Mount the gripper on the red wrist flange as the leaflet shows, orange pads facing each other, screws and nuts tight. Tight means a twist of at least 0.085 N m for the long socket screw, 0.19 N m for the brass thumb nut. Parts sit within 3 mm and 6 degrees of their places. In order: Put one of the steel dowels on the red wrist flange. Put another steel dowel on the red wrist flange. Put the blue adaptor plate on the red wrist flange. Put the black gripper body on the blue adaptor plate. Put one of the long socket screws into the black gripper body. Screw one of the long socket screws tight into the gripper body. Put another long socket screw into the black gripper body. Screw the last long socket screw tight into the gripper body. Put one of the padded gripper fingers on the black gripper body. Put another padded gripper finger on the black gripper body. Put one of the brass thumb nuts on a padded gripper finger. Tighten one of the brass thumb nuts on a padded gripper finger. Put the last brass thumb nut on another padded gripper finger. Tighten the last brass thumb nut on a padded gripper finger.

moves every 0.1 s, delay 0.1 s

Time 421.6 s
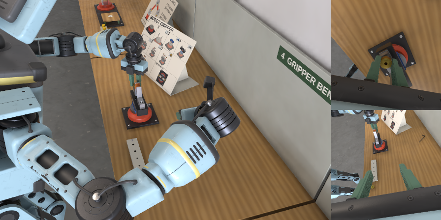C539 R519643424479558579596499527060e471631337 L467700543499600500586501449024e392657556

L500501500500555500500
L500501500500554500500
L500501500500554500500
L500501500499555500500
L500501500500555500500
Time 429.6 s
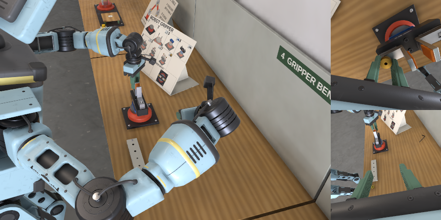C539 R519643424479558579596499527060e471631337 L467700543500600501441500420024e391650558

L500501500499554500500
L500501500499554500500
L500501500500554500500
L500501500500555500500
L500501500500554500500
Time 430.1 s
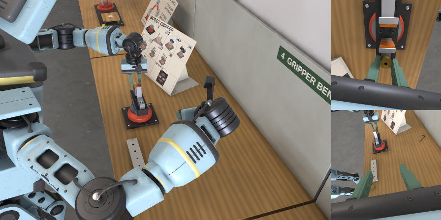C539 R519643424479558579596499527060e471631337 L467700543500600500401500510024e391647559

L500501500500554500500
L500501500500554500500
L500501500500554500500
L500501500500555500500
L500501500500555500500
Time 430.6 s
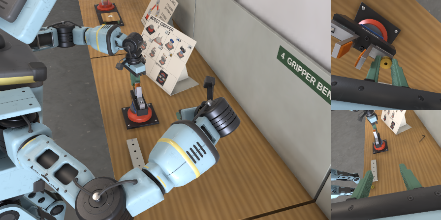C539 R519643424479558579596499527060e471631337 L467700543500600500449500586024e392645559

L500501500499551500500
L499501500499531500500
L499501500500510500500
L500501500500502500500
hold
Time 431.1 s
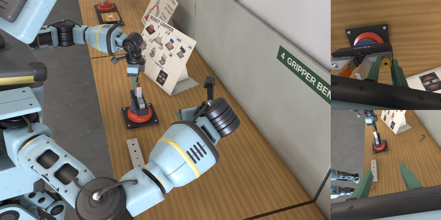C539 R519643424479558579596499527060e471631337 L467700543500600500506500600024e392644560

hold
L499501500500499500510
L499501500500499500508
hold
hold
